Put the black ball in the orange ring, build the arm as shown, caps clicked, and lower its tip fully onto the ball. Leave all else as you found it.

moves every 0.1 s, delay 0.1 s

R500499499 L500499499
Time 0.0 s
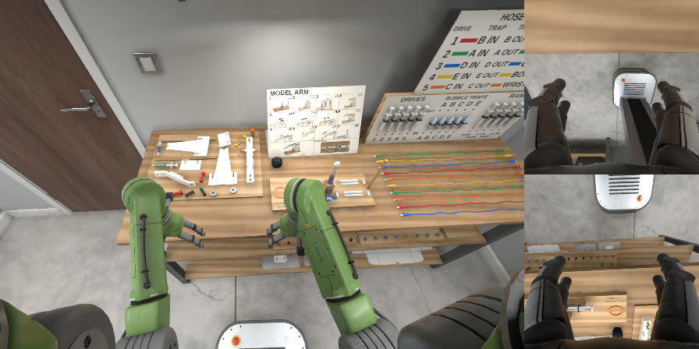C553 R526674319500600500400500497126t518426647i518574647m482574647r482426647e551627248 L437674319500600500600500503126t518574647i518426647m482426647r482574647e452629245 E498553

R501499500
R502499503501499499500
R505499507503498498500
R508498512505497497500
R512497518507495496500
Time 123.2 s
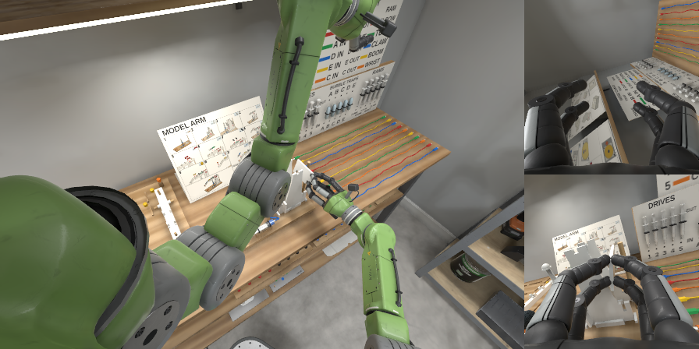C549 R544653377442498581578527556000t519492646i518507646m482508646r482493646e561634253 L559535391567525570466594500070t519543645i518457645m482457645r482543646e501590322 E529549

R500518498 L500499498
R500510499
R500504499
R500501499499500500500
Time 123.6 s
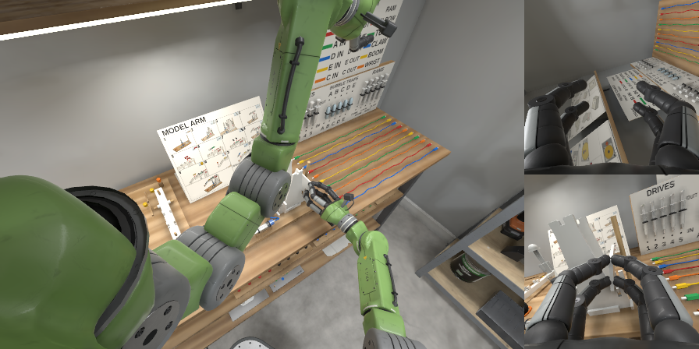C549 R544662377442498581578527556000t519492646i518507646m482508646r482493646e562635256 L559535391567525570466594500070t519543645i518457645m482457645r482543646e501590322 E529549

hold
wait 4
L500499498
hold
hold
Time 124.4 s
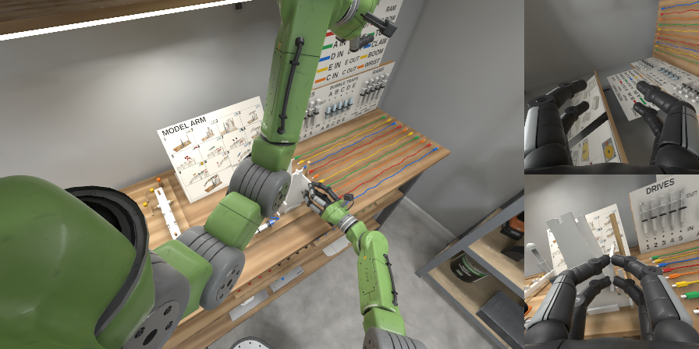C549 R545662377442499581578528556000t519492646i518507646m482508646r482493646e562635256 L559535391567525570466594500070t519543645i518457645m482457645r482543646e501590322 E529549

hold
R499500499
R499502499500501499500
R500504499
R500505499501501498500
R499505499501502498500
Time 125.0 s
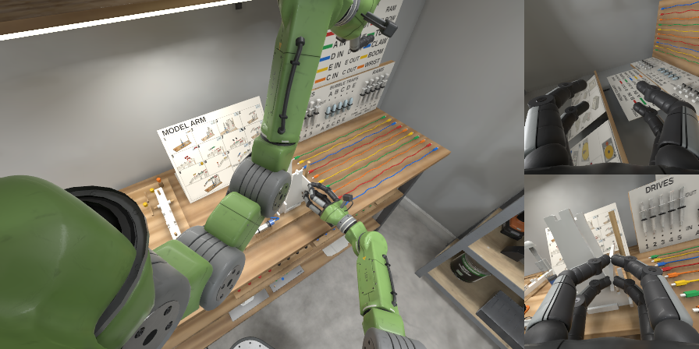C549 R544664377443500582579527555000t519492646i518507646m482508646r482493646e562635256 L559535391567525570466594500070t519543645i518457645m482457645r482543646e501590322 E529549

R500503500
R503501501
R505500502
R503500501502500497500
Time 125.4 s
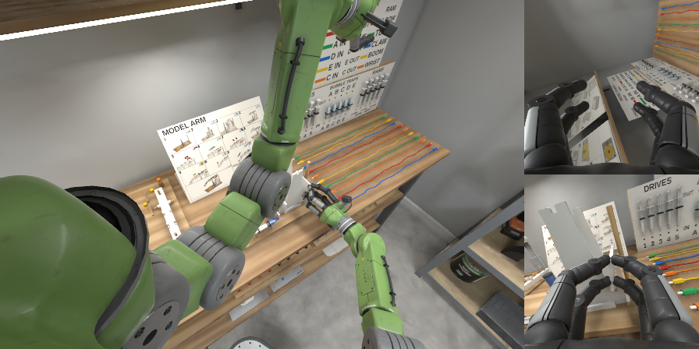C549 R545665377444500583580526554000t519492646i518507646m482508646r482493646e562635256 L559535391567525570466594500070t519543645i518457645m482457645r482543646e501590322 E529549

R499500499505500492500
R496500497506500489500t500533476i500458465m500456465r500544463
R495500496506500489500
R495501496506500491500
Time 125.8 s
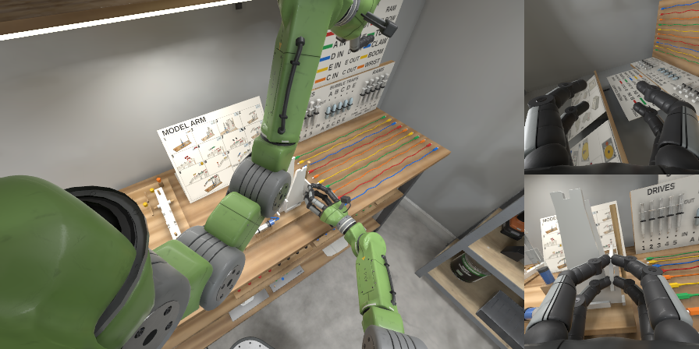C549 R545666377444501583582515556000t519492646i518507646m482508646r482493646e562635256 L559535391567525570466594500070t519543645i518457645m482457645r482543646e501590322 E529549

R496502496505500493500
R498503498
R499505499500500498500
R499505499
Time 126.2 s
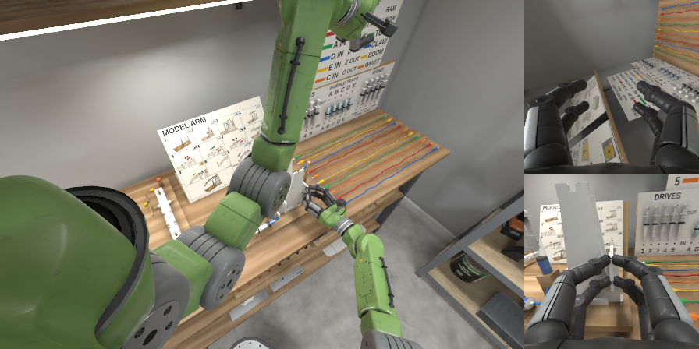C549 R543667377444501583583502556000t519492645i518507646m482508646r482493646e561636256 L559535391567525570466594500070t519543645i518457645m482457645r482543646e501590322 E529549

R498505498500500499500
R498504498501500498500
R499504499
R498503501500500499500
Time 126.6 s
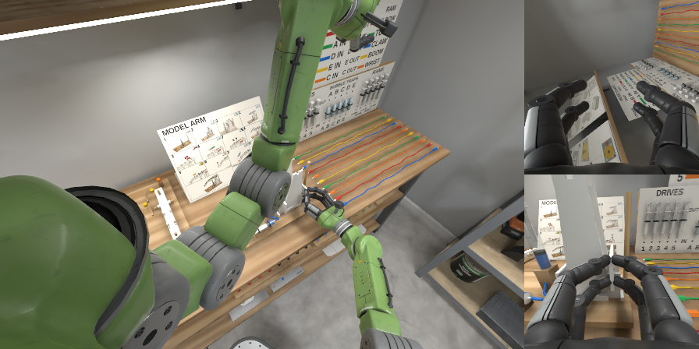C549 R543670376444502583583500556000t519492645i518507646m482508646r482493646e561636256 L559535391567525570466594500070t519543645i518457645m482457645r482543646e501590322 E529549

R497501503
R497500503
R497500503
R497500504
